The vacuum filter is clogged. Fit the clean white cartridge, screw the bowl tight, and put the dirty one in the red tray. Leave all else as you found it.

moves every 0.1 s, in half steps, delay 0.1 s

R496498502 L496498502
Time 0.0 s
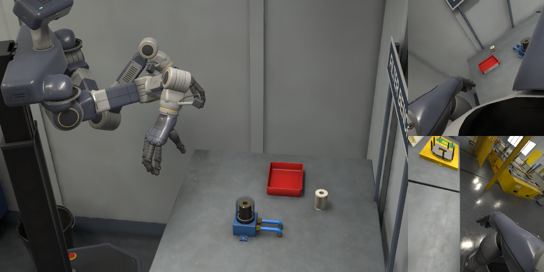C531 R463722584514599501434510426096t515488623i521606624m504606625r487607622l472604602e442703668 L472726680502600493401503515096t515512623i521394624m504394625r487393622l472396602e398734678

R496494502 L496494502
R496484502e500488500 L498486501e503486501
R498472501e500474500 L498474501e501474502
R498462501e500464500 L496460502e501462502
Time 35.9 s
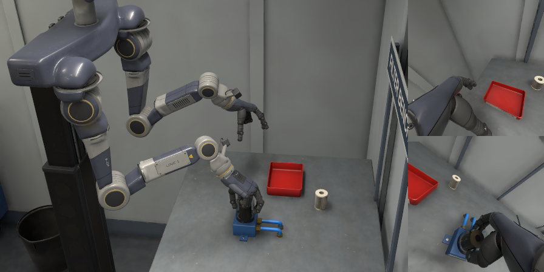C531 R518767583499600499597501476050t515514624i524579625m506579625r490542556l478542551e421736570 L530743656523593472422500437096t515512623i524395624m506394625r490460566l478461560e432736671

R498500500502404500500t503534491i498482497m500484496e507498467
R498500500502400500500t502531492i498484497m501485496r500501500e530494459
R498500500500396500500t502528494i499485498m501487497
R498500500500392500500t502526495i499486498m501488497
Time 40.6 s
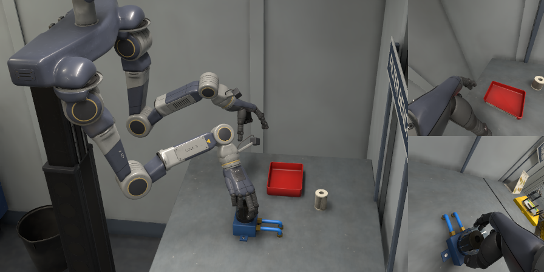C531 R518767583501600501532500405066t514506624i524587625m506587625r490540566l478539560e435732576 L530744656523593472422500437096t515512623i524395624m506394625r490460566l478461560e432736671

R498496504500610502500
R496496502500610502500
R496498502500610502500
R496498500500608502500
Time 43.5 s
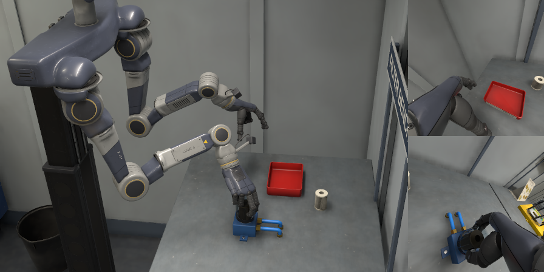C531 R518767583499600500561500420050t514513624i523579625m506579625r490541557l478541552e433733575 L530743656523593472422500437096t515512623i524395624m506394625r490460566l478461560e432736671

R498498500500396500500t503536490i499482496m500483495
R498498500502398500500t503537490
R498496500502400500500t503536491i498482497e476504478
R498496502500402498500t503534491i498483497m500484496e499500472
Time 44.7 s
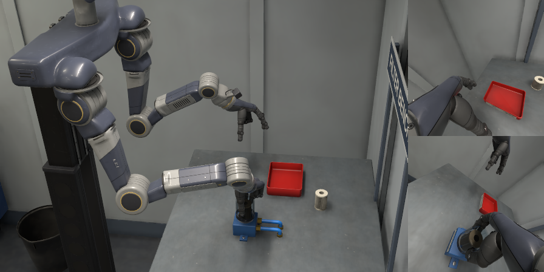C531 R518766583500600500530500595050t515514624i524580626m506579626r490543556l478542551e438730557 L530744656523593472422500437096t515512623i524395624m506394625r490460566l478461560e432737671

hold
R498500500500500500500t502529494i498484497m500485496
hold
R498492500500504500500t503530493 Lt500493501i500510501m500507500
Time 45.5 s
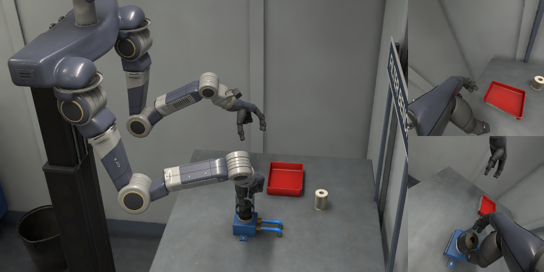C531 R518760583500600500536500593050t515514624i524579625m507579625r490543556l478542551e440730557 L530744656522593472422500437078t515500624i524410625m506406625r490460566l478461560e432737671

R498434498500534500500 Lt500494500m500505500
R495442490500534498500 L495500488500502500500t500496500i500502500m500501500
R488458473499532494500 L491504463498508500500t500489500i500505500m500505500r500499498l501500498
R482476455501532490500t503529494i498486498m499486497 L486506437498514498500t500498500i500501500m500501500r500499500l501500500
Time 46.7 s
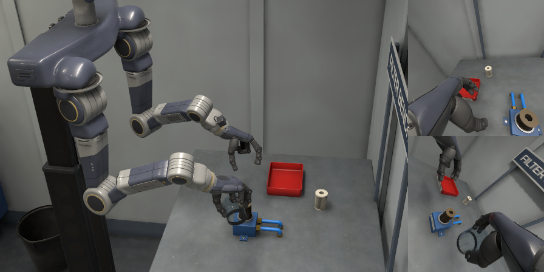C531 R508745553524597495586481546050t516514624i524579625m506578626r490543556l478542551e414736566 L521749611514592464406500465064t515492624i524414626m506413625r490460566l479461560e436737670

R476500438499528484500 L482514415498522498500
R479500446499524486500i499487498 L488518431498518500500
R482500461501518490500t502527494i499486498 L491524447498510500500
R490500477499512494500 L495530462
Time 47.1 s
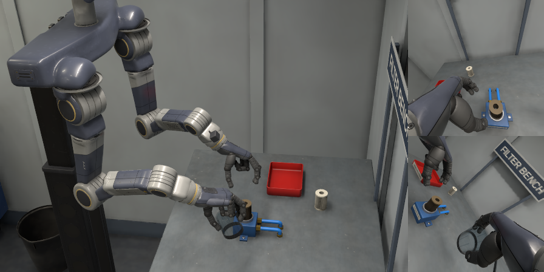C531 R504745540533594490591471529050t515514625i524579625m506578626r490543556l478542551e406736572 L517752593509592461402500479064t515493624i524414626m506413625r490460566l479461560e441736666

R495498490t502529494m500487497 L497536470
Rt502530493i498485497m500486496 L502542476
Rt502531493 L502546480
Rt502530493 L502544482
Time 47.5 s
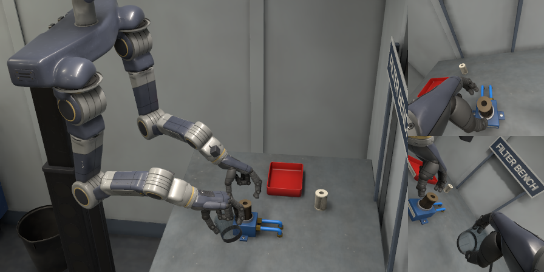C531 R503745537534593489592469526050t515514624i524579625m506578625r490543556l478542551e405736573 L517761587508592461402500479064t515493624i524414626m506413625r490460566l479461560e443736664

L503540484
L501528488
L500512496
hold
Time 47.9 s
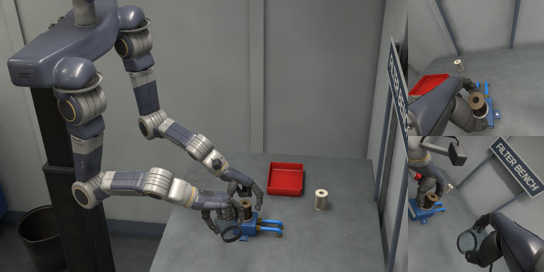C531 R503745537534593489592470526050t515514624i524579625m506578625r490543556l478542551e405736573 L518769583508591461402500479064t515493624i524414626m506413625r490460566l479461560e444735663

hold
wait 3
R498500504t501529494i499486498
hold
R498498504
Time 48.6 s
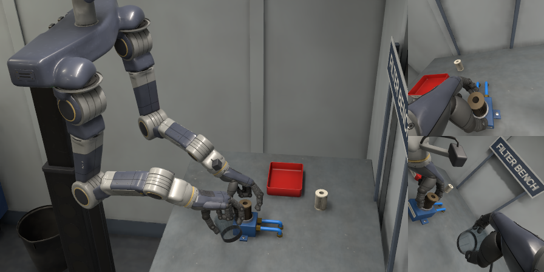C531 R503745538534593489592470526050t515514625i524579625m506578625r490543556l478542551e405736573 L518769583509591460402500479064t515493624i524414626m506413625r490460566l479461560e444735663

hold
Rt502528494m500487497
Lt500496500i500503500m500503500
Lt500488500i500511500m500512500
Lt500488500i500512500
Lt500489500i500512500m501512500
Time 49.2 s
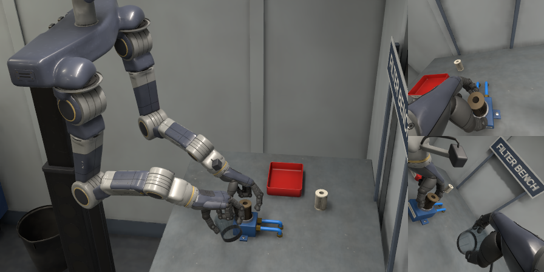C531 R503745538534593489592470526050t515514625i524579625m506578625r490543556l478542551e404736573 L518769583509591460402500479057t515489624i524417626m506417625r490460566l479461560e444735663

Rt502527494i498487498 Lt500490500i500512500m501512500
Rm500488496 Lt500491500i500506500m500505500
Rm500488497 Lt500501500i500501500m500501500
Lt501487497i499506498m499506497r500500499l500500499
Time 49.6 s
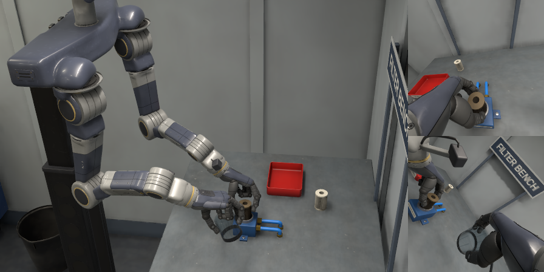C531 R503745538534593489592470526050t515514624i524579625m506578625r490543556l478542551e404736573 L518769583509591460402500479035t515479625i524430626m507429626r490460566l479461560e444735663

Rt502529494i499486498m500487497 Lt503471490i498515495m499515494r500500497l500500497
Lt504459483i497521493m499520491l501500497
L498496500r500500497
L498476500t504460484i497522493m500521492r500500497l501499497
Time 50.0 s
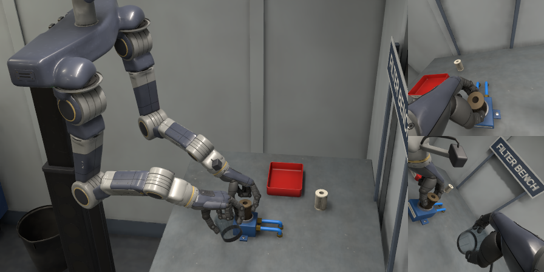C531 R503745538534593489592470526050t515514624i524579625m506579625r490543556l478542551e404736573 L518769583508591460402500479032t515477624i524431625m505430625r490460564l479461557e444735663

L498454502
L503442508t504461483r500500497
L507442515t503461484r500500497l500500498
L521458536500492500500t503463486i497520494m500519493l500500498
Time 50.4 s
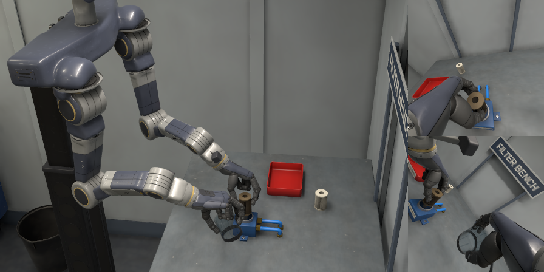C531 R503745538534593489592470526050t515514624i524579625m506579625r490543556l478542551e404736573 L518761584509591460402500479031t516477624i524431625m506430625r490460561l479460555e445735662

Rt502528494 L535480559500482500500t503465487i497519494m500518493r500499497l500500498
L545494574500478500500t502467488i498518495m500517494l500499498
L552498582500476500500t502469489i498517495m499516494
L552500586500476500500t502471490i498516495r499499499
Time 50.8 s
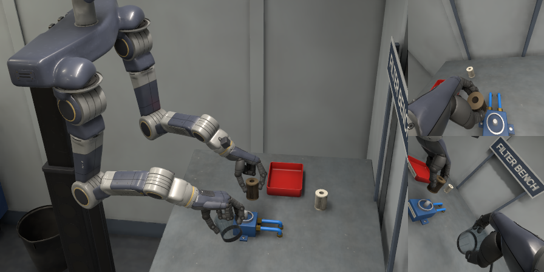C531 R503745538534593489592470526050t515514624i524579625m506579625r490543556l478542551e404736573 L526755595513591461405500468032t515477624i524431625m506430625r490459557l479460552e445735663

L552500588500476500500t502473491i497515496m500515495l500499499
L552498586500476500500t502472491r500499499
L552498584500476498500t502469489i497517495m500517494r500498499
L552500586500476498500t503467488i497518494
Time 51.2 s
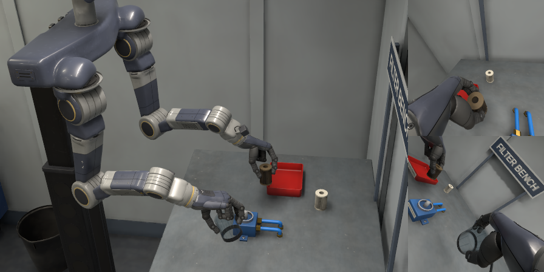C531 R503745538534593489592470526050t515514624i524579625m506579625r490543556l478542551e404736573 L538755614519591464412499452032t515477624i524431625m506430625r490458556l478458551e445735664

L552500586500476500500m499518493
L549502578500474500500t503466487i498519494
L542508568502472500500t503465487m500518493
L533528557502480500500t503464487i498519494m500519493
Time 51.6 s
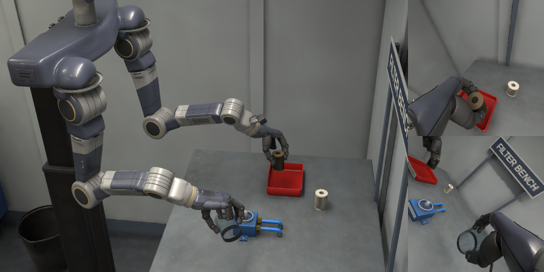C531 R503745538534593489592470526050t515514624i524579625m506579625r490543556l478542551e404736573 L550756632526591468423499436031t515477624i524431625m505430625r490457556l478458551e449735664

L526548542
L514552527
L503544512t502466487i497518494m500518493
L498526502t502467488m500517493
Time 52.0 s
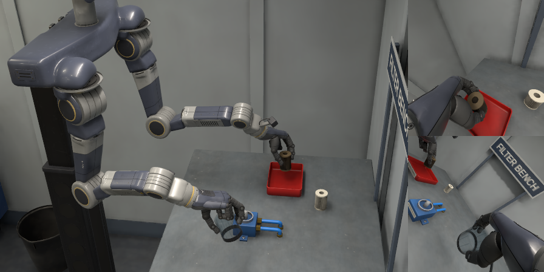C531 R503745538534593489592470526050t515514624i524579625m506579625r490543556l478542551e404736573 L557765641528592471429500430031t515477624i525432625m506430625r490457556l478458551e450734664

hold
Lt503468489i497517495
hold
L498500502
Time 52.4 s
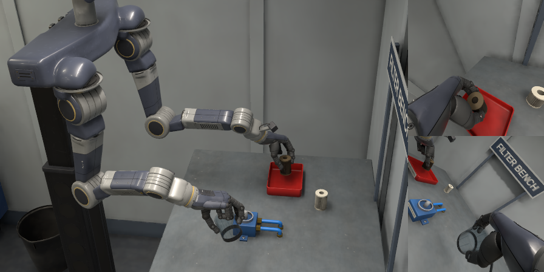C531 R503745538534593489592470526050t515514624i524579625m506579625r490543556l478542551e404736573 L557768642528592471429500430031t515477624i524432625m506430625r490457556l478458551e450734665

L498516502502500502500
Rt503528494 L498534500505500506500
L500538498505500508500
L500536500505500506500
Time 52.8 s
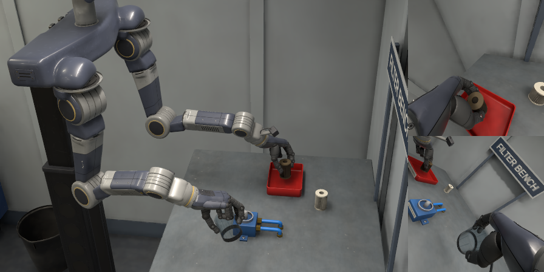C531 R503745538534593489592470526050t515514624i524579625m506579625r490543556l478542551e404736573 L557773642526593473429499430031t515477624i524432625m506430625r490457556l478458551e450734664

L498530500
L498522500
hold
L498502502
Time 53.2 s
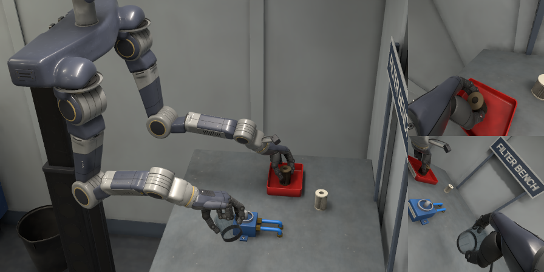C531 R503745538534593489592470526050t516514624i524579625m506579625r490543556l478542551e404736573 L557779642524594475429499430031t515477624i524432625m506430625r490457556l478458551e451734664

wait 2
Lt501481495i498510497m500509497
Lt500498500i500501500m500501500
Lt500501500i500499500m500499500
Lt500502500i500497500m500497500
Lt500503500i500496500m500496500
Lt500506500i500493500m500493500r500501502l500501501
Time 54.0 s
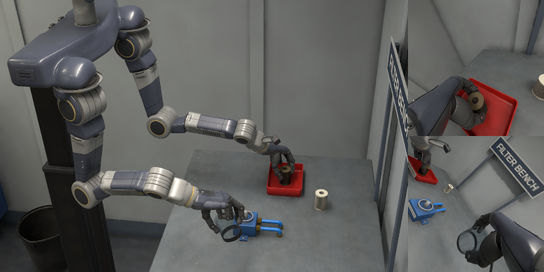C531 R503745538534593489592470526050t516514624i524579625m506579625r490543556l478542551e404736573 L557779642524594475429499430036t515480624i525430625m506429625r490457556l478458551e451734664

L498498500t500513500i500486500m500486500r500502504l500502504
Li499487500r500504505l501502506
Lt500507500r500502506l500500504
Lr500500504l500500502
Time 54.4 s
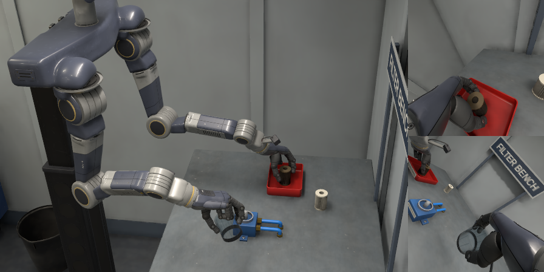C531 R503745538534593489592470526050t516514624i524579625m506579625r490543556l478542551e404736573 L557780642524594475429499430059t515491625i524417626m506416626r490459559l478460554e451734664

Lr500499503l500500502
Lr500500502
L496488504r500500502
L489464509r500500502l501500502
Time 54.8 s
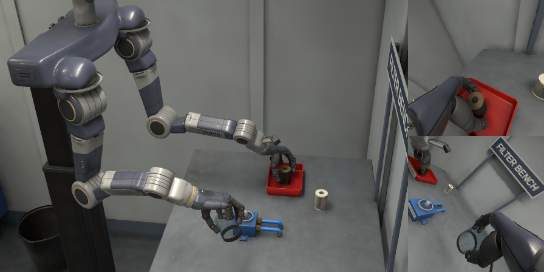C531 R503745538534593489592470526050t516514624i524579625m506579625r490543556l478542551e404736573 L557780642524594475429499430064t515493625i524414625m506414625r490459564l478460557e451734664

L485442513
L489430509
L505438489498504500500l500501501
L532468453494510497500
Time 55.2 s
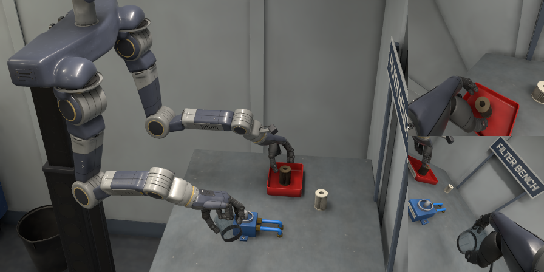C531 R503745538534593489592470526050t516514624i524579625m506579625r490543556l478542551e404736573 L555769644524594475429499430064t515493625i524414625m506414625r490459566l479460559e450734665

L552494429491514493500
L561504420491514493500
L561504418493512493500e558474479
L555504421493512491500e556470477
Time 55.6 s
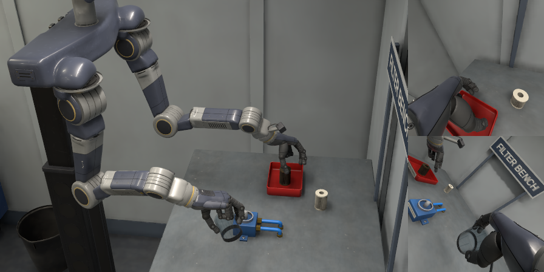C531 R503745538534593489592470526050t516514624i524579625m506579625r490543556l478542551e404736573 L565765630525591468423498436064t515493625i524414625m506414625r490459566l478461560e459731660

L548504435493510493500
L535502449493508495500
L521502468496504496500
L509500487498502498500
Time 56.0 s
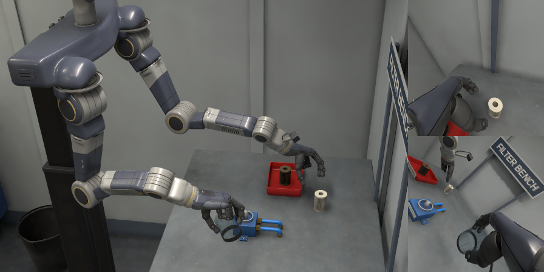C531 R503745538534593489592470526050t516514624i524579625m506579625r490543556l478542551e404736573 L576766615526589462418500443064t515493625i524414625m506414625r490459566l478461560e470725655

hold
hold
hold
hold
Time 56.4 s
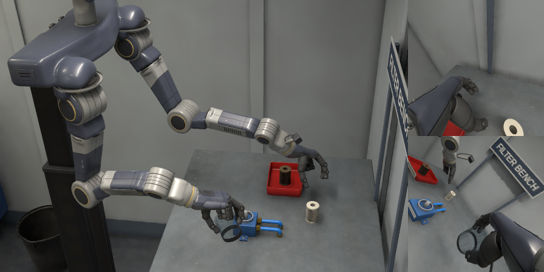C531 R503745538534593489592470526050t516514624i524579625m506579625r490543556l478542551e404736573 L578766613527588461418500443064t515493625i524414625m506414625r490459566l478461560e471724654

L486500479500504498500
L474504456500510498500
L467504443500512500500
L466506439500514500500
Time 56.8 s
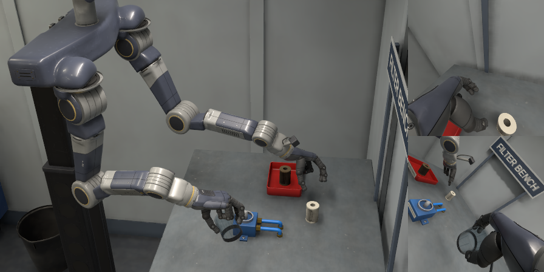C531 R503745538534593489592470526050t516514624i524579625m506579625r490543556l478542551e404736573 L575767608526588460416500446064t515493625i524414625m506414625r490459566l478461560e470724654

L475518446500510500500
L490532459500506500500
L503540472
L508542477
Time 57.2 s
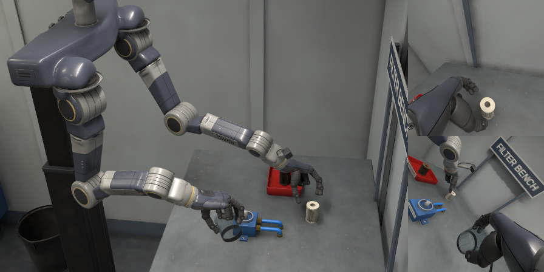C531 R503745538534593489592470526050t516514624i524579625m506579625r490543556l478542551e404736573 L570771596523588458412500453064t515493625i524414625m506414625r490459566l478461560e469724650

L509538483
L505532486
L501518492
hold
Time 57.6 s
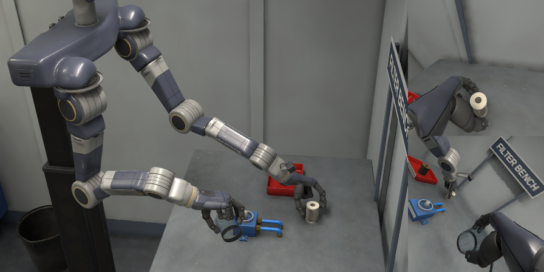C531 R503745538534593489592470526050t516514624i524579625m506579625r490543556l478542551e404736573 L572780592522588458412500453064t515493625i524414625m506414625r490459566l478461560e474719646

hold
hold
hold
L498498504
L500498504
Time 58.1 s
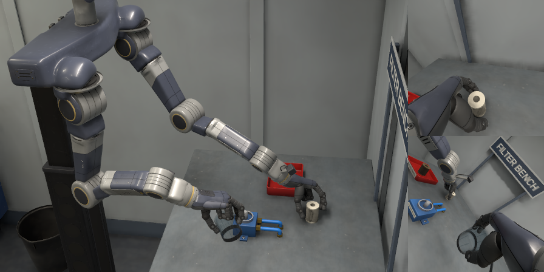C531 R503745538534593489592470526050t516514624i524579625m506579625r490543556l478542551e404736573 L572781591523588458412500453064t515493625i524414625m506414625r490459566l478461560e474719646

hold
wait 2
Lt500492500i500508500m500508500
Lt500489500i500512500m500512500
Rt501528494 Lt500489500i500512500m500512500
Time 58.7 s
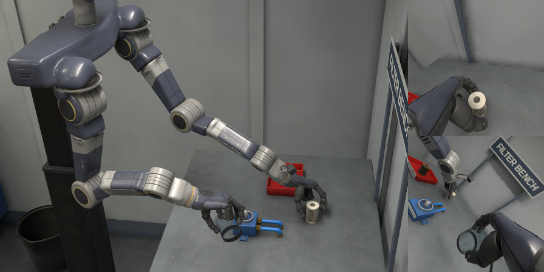C531 R503745538534593489592470526050t516514624i524579625m506579625r490543556l478542551e404736573 L573781592523588458412500453062t515492625i524415626m506415625r490459566l478461560e474718646

Lt500490500i500512500m500512500
Lt500490500m500511500
Lt500490500i500506500m500505500
Lt501494499i500504499m500503499
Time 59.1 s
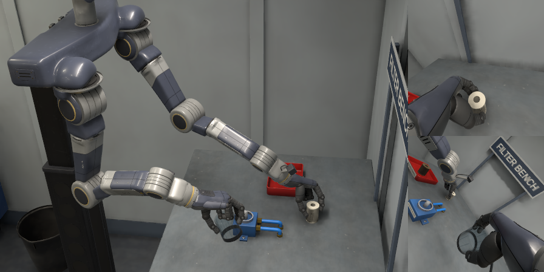C531 R503745538534593489592470526050t515514624i524579625m506579625r490543556l478542551e404736573 L573781592523588458412500453036t515480625i524430626m506429626r490459566l478461560e474718646

Lt502478494i499511497m500510496r500500498l501499498
Lt504464486i498519494m499518492r500500497
Lt504460483i497521493m499520491l501500497
L498484502t504459482i496523492m499523490r500500497l501500497
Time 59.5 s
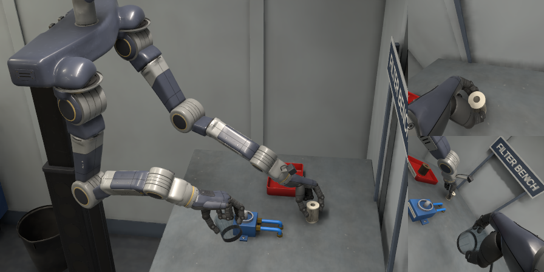C531 R503745538534593489592470526050t515514624i524579625m506579625r490543556l478542551e404736573 L573781592523588458412500453032t515478625i524431625m506430625r490459564l479460558e474718646

L496460502t504460483i496524492r500500497
L496436502l500500498
L494420501t503461484i498523492m500522491r500500497l500500498
L482416498500502500500t503463485i498521493m500520492l500500498
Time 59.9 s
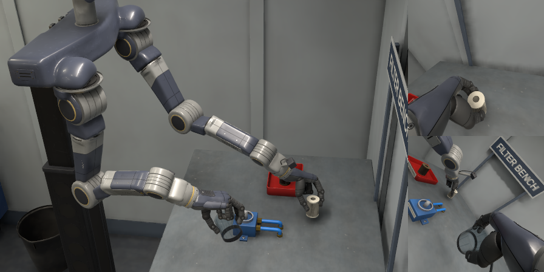C531 R503745538534593489592470526050t515514624i524579625m506579625r490543556l478542551e404736573 L572773592523588458412500453031t516477624i523432625m505431625r490460561l479461555e473720647

L459428496500504500500t502466488i498519494m500518493r500499497l500499498
L435450492500508500500t502470490i497517495m501516494r500499497l500499498
L413476488500514502500t501473492i497515496m501515495
L402496485500516502500t501475492i497514496m501514495r499499498l500499498
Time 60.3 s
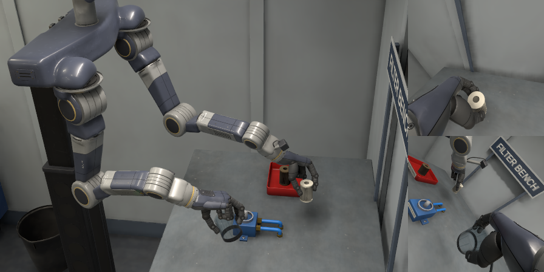C531 R503745538534593489592470526050t515514624i524579625m506579625r490543556l478542551e404736573 L564758591522588457410501456031t515477624i525432625m505431625r490459558l479460553e467725649

L400504487500516500500
L400506485500516500500t502475493i497513496r499499499l500499499
L400506485500516500500t502471491i497515495m499516494r500498499
L402506485500516500500t503466488i497517494m499518493
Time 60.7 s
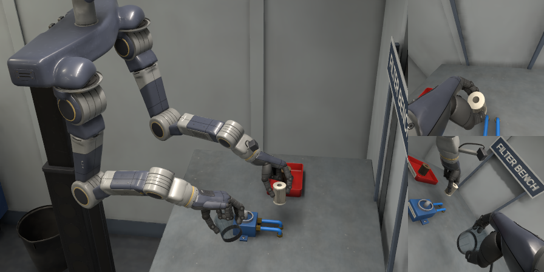C531 R503745538534593489592470526050t515514624i524579625m506579625r490543556l478542551e404736573 L543757587516588455406500466032t515478624i525432625m507431625r490458556l478459551e454732656

L406506486500514500500t504464488i497518495r500499500
L421504489500512502500t504464487m500519493
L439504491500510502500
L463502495500506500500t504465488i497518494m499518493
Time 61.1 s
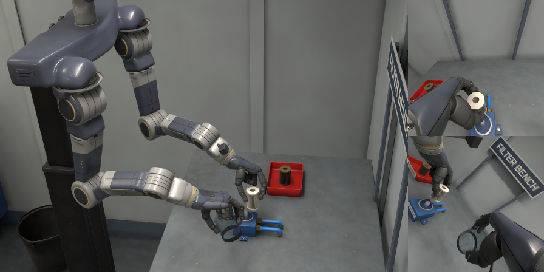C531 R503745538534593489592470526050t515514624i524579625m506579625r490543556l478542551e404736573 L523759584511588454403500476031t515478624i524433626m506431625r490457556l478458551e444735662

L486500499t504467489i497517494m499517493
Lt503469490i497516495m499516494
Lt503470490i498515495m500515494
Lt503470491
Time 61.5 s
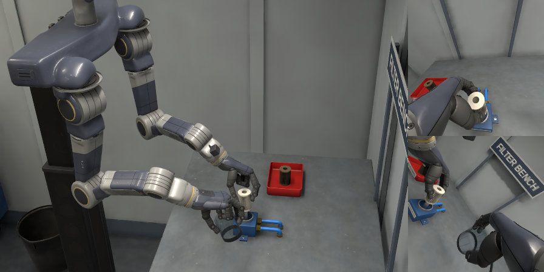C531 R503745538534593489592470526050t515514624i524579625m506579625r490543556l478542551e404736573 L518759584510588454402500479032t515479624i524433626m506431626r490457556l478458551e442735664

L498502500502500502500t503471491
L500510500508500503500
L500516498510500501500
L500520500508500501500
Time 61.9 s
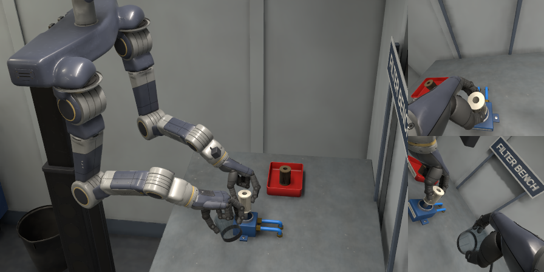C531 R503745538534593489592470526050t515514624i524579625m506579625r490543556l478542551e404736573 L518761584509590457402500479032t515479624i524433625m506431625r490457556l478458551e443735663

L498524500
Rt503528494 L498526502
L496526502
L498524502
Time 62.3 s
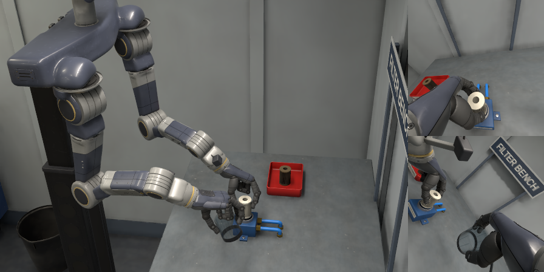C531 R503745538534593489592470526050t515514624i524579625m506579625r490543556l478542551e404736573 L518767583508591460402500479032t515479624i524433625m506431625r490457556l478458551e443735662

L498518502
hold
hold
Lt502477494i498511497m500511496
Lt501492499i499504499m500504499
